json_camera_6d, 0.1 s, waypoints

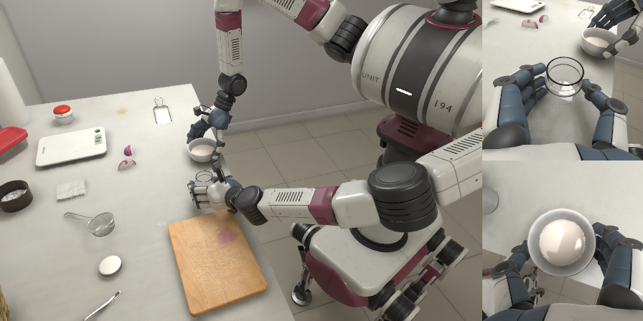R -124 -42 1110, -41 87 28, -63 -50 59, 97, tips 0 -59 145, 23 53 147, 0 56 147, -23 56 147. L -103 73 963, -58 -14 81, 78 -40 49, 55, tips 0 38 145, 23 -34 147, 0 -35 147, -23 -35 147. Camera 706, 0 -77 -64
{"right": {"position": [-0.124, -0.042, 1.110], "rotation": [-0.654, -0.069, -0.753, -0.633, -0.496, 0.595], "gripper": 0.097, "thumb": [0.000, -0.059, 0.145], "index": [0.023, 0.053, 0.147], "middle": [0.000, 0.056, 0.147], "ring": [-0.023, 0.056, 0.147]}, "left": {"position": [-0.103, 0.073, 0.963], "rotation": [-0.255, -0.906, -0.338, 0.776, -0.401, 0.487], "gripper": 0.055, "thumb": [0.000, 0.038, 0.145], "index": [0.023, -0.034, 0.147], "middle": [0.000, -0.035, 0.147], "ring": [-0.023, -0.035, 0.147]}}

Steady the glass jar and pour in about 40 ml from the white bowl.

{"right": {"position": [-0.123, -0.043, 1.109], "rotation": [-0.658, -0.072, -0.749, -0.632, -0.487, 0.603], "gripper": 0.091, "thumb": [0.000, -0.059, 0.145], "index": [0.023, 0.052, 0.147], "middle": [0.000, 0.050, 0.147], "ring": [-0.023, 0.050, 0.147]}, "left": {"position": [-0.103, 0.073, 0.963], "rotation": [-0.255, -0.906, -0.338, 0.776, -0.401, 0.487], "gripper": 0.053, "thumb": [0.000, 0.038, 0.144], "index": [0.023, -0.028, 0.147], "middle": [0.000, -0.034, 0.146], "ring": [-0.023, -0.034, 0.147]}}
